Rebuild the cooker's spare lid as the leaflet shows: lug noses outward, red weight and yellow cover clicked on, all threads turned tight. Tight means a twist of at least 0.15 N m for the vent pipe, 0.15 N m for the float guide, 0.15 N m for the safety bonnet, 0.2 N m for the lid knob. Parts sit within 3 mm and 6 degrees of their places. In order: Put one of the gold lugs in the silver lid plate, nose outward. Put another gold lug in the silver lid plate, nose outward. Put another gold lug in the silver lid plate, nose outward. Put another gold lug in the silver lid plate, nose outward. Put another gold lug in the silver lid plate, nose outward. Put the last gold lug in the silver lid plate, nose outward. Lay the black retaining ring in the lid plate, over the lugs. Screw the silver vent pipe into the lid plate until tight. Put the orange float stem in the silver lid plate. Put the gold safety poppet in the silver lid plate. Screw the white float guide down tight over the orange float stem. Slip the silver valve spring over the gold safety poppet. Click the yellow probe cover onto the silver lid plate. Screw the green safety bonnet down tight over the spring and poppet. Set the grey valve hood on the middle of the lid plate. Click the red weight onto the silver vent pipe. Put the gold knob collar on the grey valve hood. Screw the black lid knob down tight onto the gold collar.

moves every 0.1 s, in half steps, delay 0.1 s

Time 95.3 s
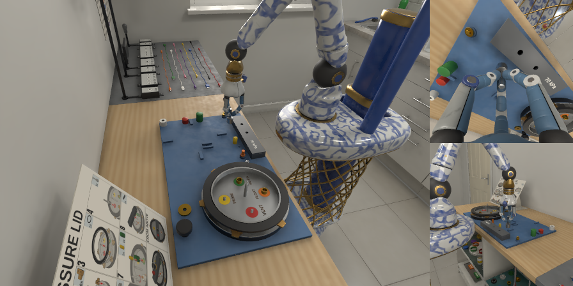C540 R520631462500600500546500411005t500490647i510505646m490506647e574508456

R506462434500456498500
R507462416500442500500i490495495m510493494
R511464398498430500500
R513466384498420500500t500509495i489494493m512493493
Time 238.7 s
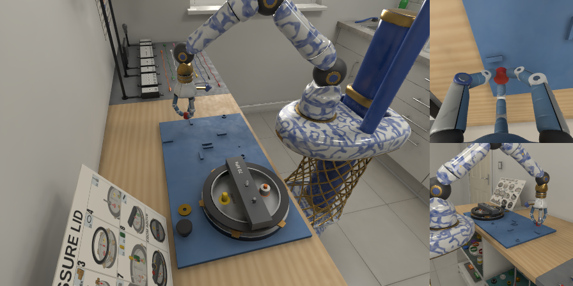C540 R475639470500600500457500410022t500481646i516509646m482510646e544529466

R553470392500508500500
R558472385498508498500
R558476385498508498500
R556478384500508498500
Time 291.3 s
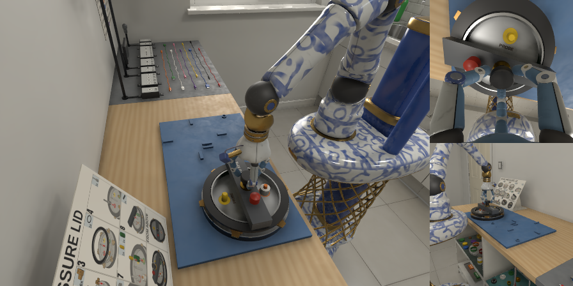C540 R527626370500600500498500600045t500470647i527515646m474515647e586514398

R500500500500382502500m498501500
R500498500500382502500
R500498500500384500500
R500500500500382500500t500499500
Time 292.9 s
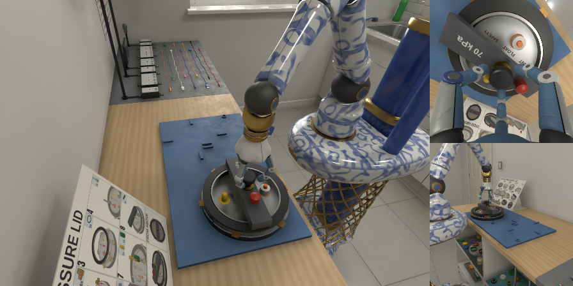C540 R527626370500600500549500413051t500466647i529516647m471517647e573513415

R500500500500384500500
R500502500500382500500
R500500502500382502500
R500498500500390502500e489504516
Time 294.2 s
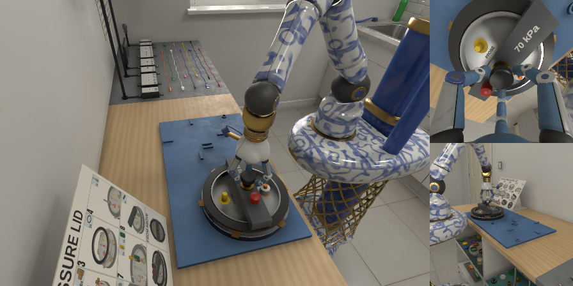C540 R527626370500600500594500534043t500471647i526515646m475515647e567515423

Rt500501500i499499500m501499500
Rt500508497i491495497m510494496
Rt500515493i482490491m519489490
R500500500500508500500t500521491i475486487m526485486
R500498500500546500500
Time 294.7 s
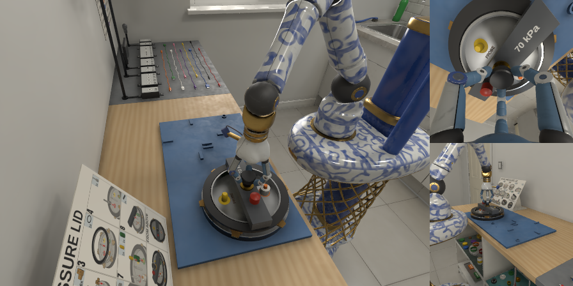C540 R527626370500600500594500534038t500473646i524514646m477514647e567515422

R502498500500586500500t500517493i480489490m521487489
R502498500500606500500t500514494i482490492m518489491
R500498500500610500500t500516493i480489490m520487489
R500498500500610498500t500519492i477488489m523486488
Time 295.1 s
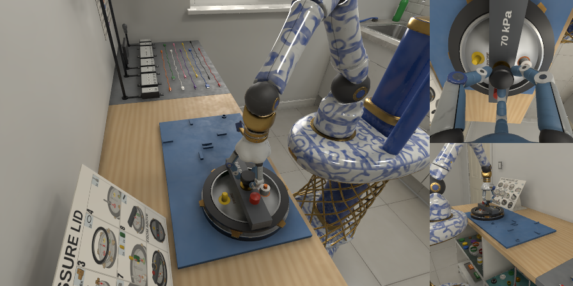C540 R527626370500600500598500481038t500473646i524513646m477514647e570514419

R500498500498610498500i476488488m524485487
R502498500500610500500
R502498500500612500500
R500498500500610500500
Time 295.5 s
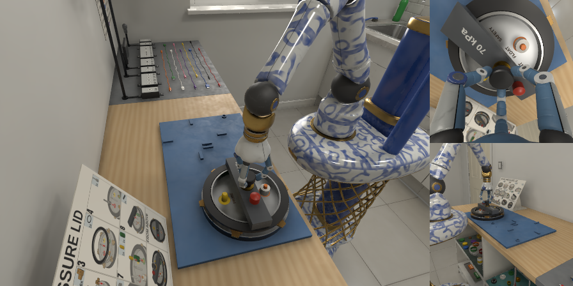C540 R527626370500600500553500415037t500473646i524513646m477513647e573513415

R500498500500610498500
R500498500498610498500
R502498500498610500500
R502498498500610500500
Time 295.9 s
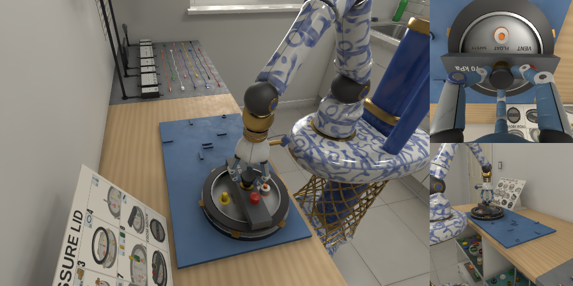C540 R527626370500600500463500407037t500473646i524513646m477513647e576513411

R500498498500610498500
R500498498500610498500
R500498498500610500500
R500498498500610500500
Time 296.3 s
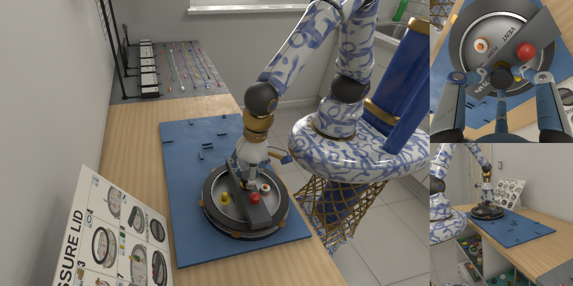C540 R527626370500600500407501463037t500473646i524513646m477514647e579513408

R500498498498610500500
R500498498498612500500
R500498498500612500500
R500498498500612500500i474490488m521482487
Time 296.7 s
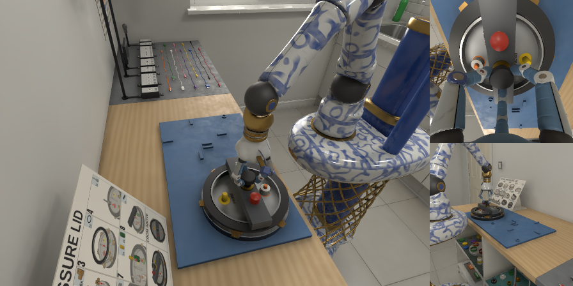C540 R527626371500600500410500543037t500473646i526511646m479515646e582513404

R499498496500612500500
R498498498500612500500i472494487m518478487
R498498500500606500500i470498488m516474487
R498498500500568500500i470500488m514471487
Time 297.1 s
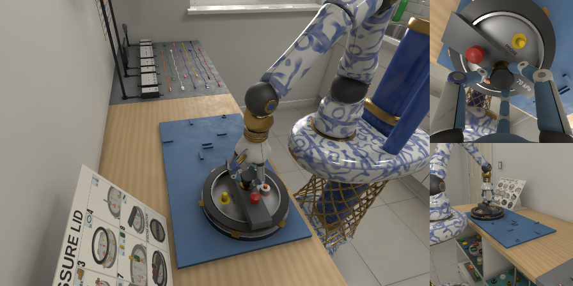C540 R527626370500600500469500595038t500474646i527506646m483521646e585513400

R500498500500526500500i470504488m513469486
Ri471506489m513466486
Rt501519492i471508489m512465486
Rt500514494i478504492m511473490
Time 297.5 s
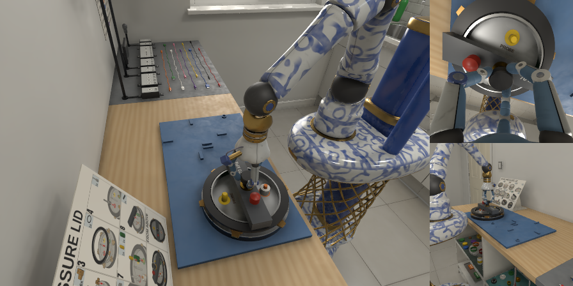C540 R527626370500600500488500599037t500474646i525504645m483522646e585514398

R504496501t500505498i493500498m505493498
Rt500499500i501499500m500501500
R502494500t500499500i501500500m499500500
R502490500500502500500t500498500i501501500m498500500
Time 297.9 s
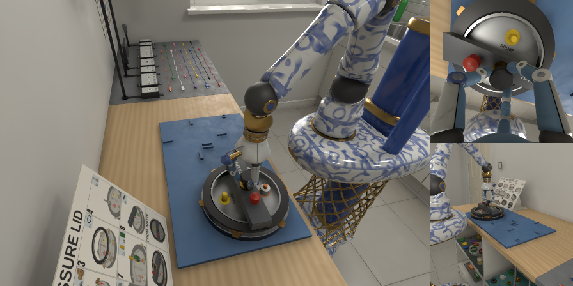C540 R527626370500600500489500599040t500473646i527504646m483524646e586514398

R502476500t500498500m497500500
R502460502t500495500i504505500m493501500
R508446503t500491500i506511500m488499500
R517440505i505511500m489497500
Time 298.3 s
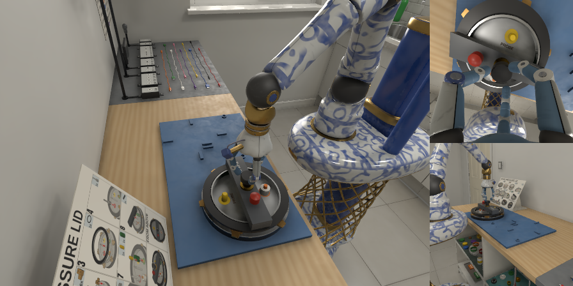C540 R527620370500600500489500599047t500469646i530508646m478524646e588512401

R531436508i503508500m492496500
R543436512i501504500
R550438513m498498500
R548442513i500502500
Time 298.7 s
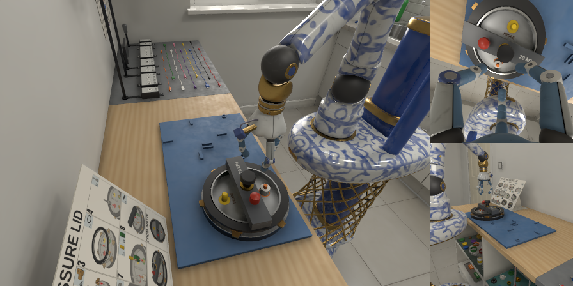C540 R533608372499600500490500599059t500462646i533517646m468520646e596506409

R537452509
R523464506
R510480502
R502492500
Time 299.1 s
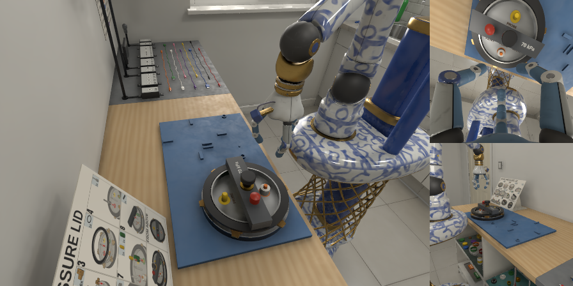C540 R542597374499600500490500599060t500462646i533519646m467519646e602503419

hold
hold
hold
hold
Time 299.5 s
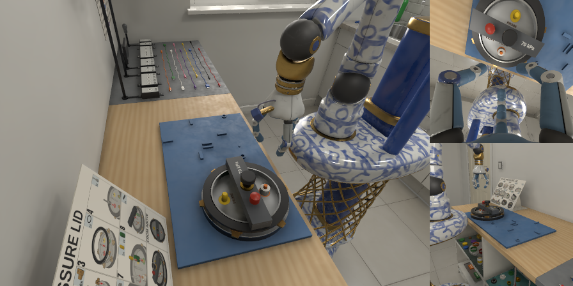C540 R542596374500600500490500599060t500462646i533519646m467519646e602503420

hold
hold
hold
hold
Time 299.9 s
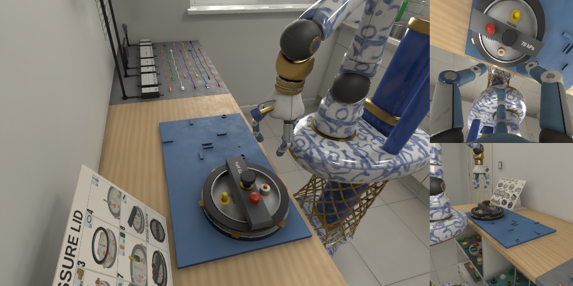C540 R542596374500600500490500599060t500462646i533519646m467519646e602503420

hold
hold
hold
hold
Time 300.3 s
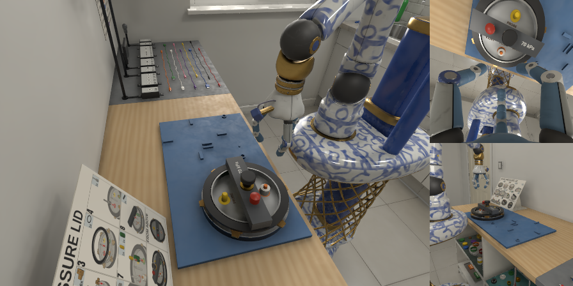C540 R542596374500600500490500599060t500462646i533519646m467519646e602503420

done
